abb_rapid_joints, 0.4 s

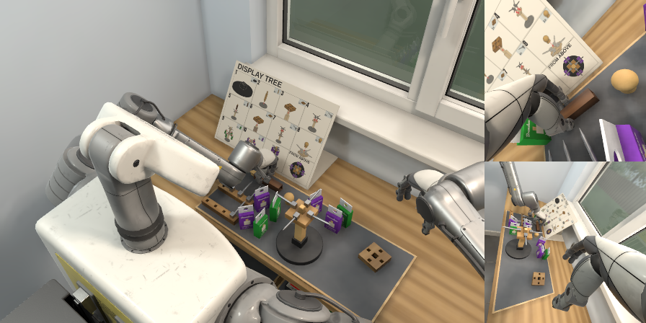R joints 49 76 -45 128 80 -57 13, 568 -242 352, 0 0 -100, 64 77 0, 81, tips 11 2 134, 26 100 135, 7 100 135, -11 44 71. L joints 54 48 -95 88 16 -51 89, 677 267 30, 1 18 -98, -100 1 0, 22, tips 15 -30 135, 26 -69 136, 7 -69 135, -11 -43 72. Torso joints 862. Base. Camera -141 -380 1192, 51 47 -72, 63 -77 -5
T_ROB_R: MoveAbsJ [48.8,76.4,-45.0,128.5,79.7,-56.8,12.9], vmax, fine, tool0;
T_ROB_R: g_MoveTo 81.5;
T_ROB_R: Set_thumb [10.7,2.0,133.6];
T_ROB_R: Set_index [26.1,99.5,135.3];
T_ROB_R: Set_middle [7.2,99.8,135.1];
T_ROB_R: Set_ring [-10.8,43.6,71.1];
T_ROB_L: MoveAbsJ [53.6,48.0,-95.1,87.9,16.4,-51.1,89.3], vmax, fine, tool0;
T_ROB_L: g_MoveTo 22.3;
T_ROB_L: Set_thumb [15.2,-30.4,134.7];
T_ROB_L: Set_index [25.5,-68.6,135.5];
T_ROB_L: Set_middle [6.9,-69.2,135.5];
T_ROB_L: Set_ring [-10.9,-43.4,71.5];
Set_torso [862.2];
Set_base [0.0,0.0,0.0];

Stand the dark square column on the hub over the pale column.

T_ROB_R: g_MoveTo 81.7;
T_ROB_R: Set_thumb [10.7,1.4,133.4];
T_ROB_R: Set_index [26.1,99.7,135.3];
T_ROB_R: Set_middle [7.2,100.0,135.1];
T_ROB_R: Set_ring [-11.3,43.9,70.3];
T_ROB_L: MoveAbsJ [54.0,48.7,-95.0,89.7,15.9,-52.4,89.2], vmax, fine, tool0;
T_ROB_L: g_MoveTo 3.8;
T_ROB_L: Set_thumb [19.0,-62.1,123.4];
T_ROB_L: Set_index [23.6,-56.0,131.3];
T_ROB_L: Set_middle [5.9,-53.6,129.6];
T_ROB_L: Set_ring [-10.9,-43.4,68.5];
Set_base [0.1,0.0,0.0];
